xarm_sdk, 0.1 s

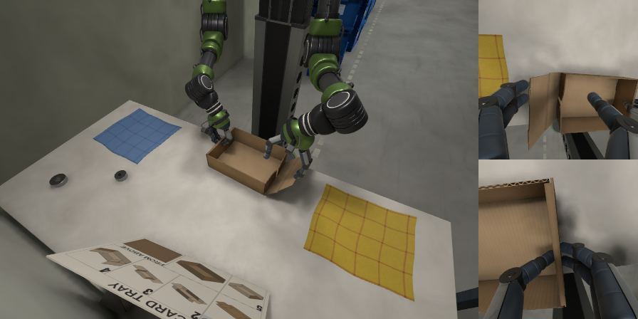R 462 45 66, 0 0 -100, 1 -100 0, 4, tips 0 -11 143, 12 10 145, -12 10 145. L 526 337 182, 18 -15 -97, 1 -99 15, 91, tips 0 54 146, 12 -53 146, -12 -54 147. Base. Camera 947 469 693, -54 -37 -76, -55 83 -2
right.set_servo_cartesian([461.6, 44.8, 66.1, 179.8, 0.2, 0.4])
right.set_gripper_position(26)
right.move_thumb(0.0, -11.0, 143.2)
right.move_index(11.5, 9.8, 145.0)
right.move_middle(-11.5, 10.0, 145.2)
left.set_servo_cartesian([525.9, 336.9, 182.1, 171.2, -10.1, 1.9])
left.set_gripper_position(612)
left.move_thumb(0.0, 54.4, 145.6)
left.move_index(11.5, -53.0, 146.3)
left.move_middle(-11.5, -53.8, 146.7)
base.move(0.0, 0.0, 0.0)

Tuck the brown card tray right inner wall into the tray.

right.set_servo_cartesian([476.0, 18.7, 66.4, 179.7, 0.2, 0.4])
right.set_gripper_position(0)
right.move_thumb(0.0, 8.5, 132.9)
right.move_index(11.5, -5.5, 138.4)
right.move_middle(-11.5, -5.6, 138.4)
left.set_servo_cartesian([528.1, 346.5, 177.4, 169.1, -10.3, 0.5])
left.set_gripper_position(613)
left.move_thumb(0.0, 54.0, 145.3)
left.move_index(11.5, -52.5, 146.6)
left.move_middle(-11.5, -53.9, 147.0)
